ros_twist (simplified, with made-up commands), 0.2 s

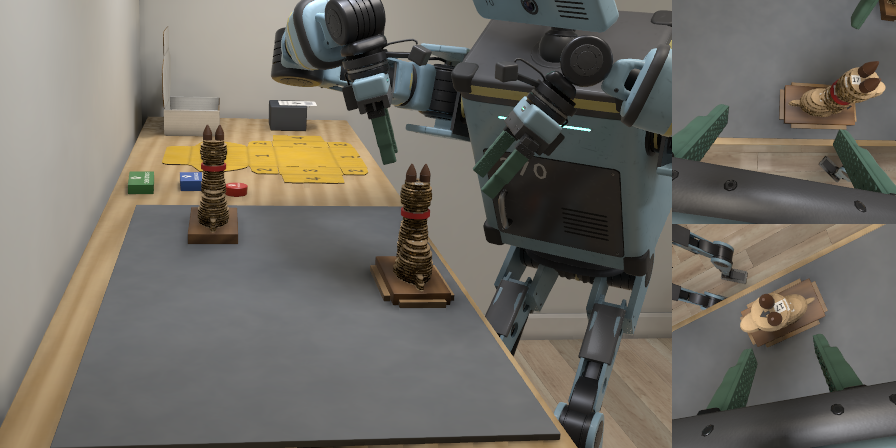R 519 -120 229, -13 27 -95, 88 47 1, 60. L 528 49 219, 29 -50 -82, -86 -50 0, 110. Base. Camera 1667 524 515, -80 -52 -30, -55 83 4

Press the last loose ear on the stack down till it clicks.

right_twist: {linear: {x: 0.123, y: -0.170, z: -0.004}, angular: {x: 0.93, y: 0.40, z: -0.76}}
right_gripper: {position: 0.100}
left_twist: {linear: {x: 0.000, y: 0.000, z: 0.000}, angular: {x: 0.00, y: 0.00, z: 0.00}}
left_gripper: {position: 0.110}
cmd_vel: {linear: {x: 0.000, y: 0.000}, angular: {z: 0.00}}
